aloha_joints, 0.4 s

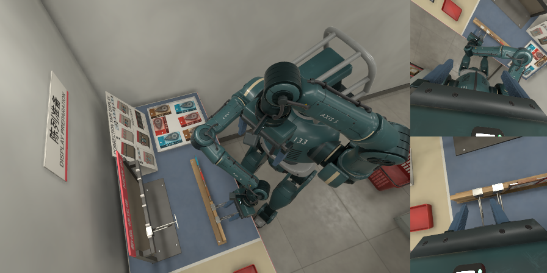R joints 92 -3 -111 104 60 -91 132, 409 37 122, 53 -19 -82, -35 -94 -1, 50. L joints 158 2 -119 54 158 -115 49, 351 28 623, 0 0 -100, 0 -100 0, 110. Torso joints 445. Base. Camera 639 166 1106, -34 -43 -84, -77 64 -1
[2.763, 0.037, -2.073, 0.937, 2.755, -2.015, 0.861, 1.00, 1.602, -0.047, -1.941, 1.810, 1.041, -1.589, 2.311, 0.46, 0.445, 0.000, 0.000, 0.000]

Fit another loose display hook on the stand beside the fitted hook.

[2.763, 0.037, -2.073, 0.937, 2.755, -2.014, 0.861, 1.00, 1.536, -0.089, -2.008, 1.764, 1.001, -1.547, 2.359, 0.46, 0.445, 0.000, 0.000, 0.000]
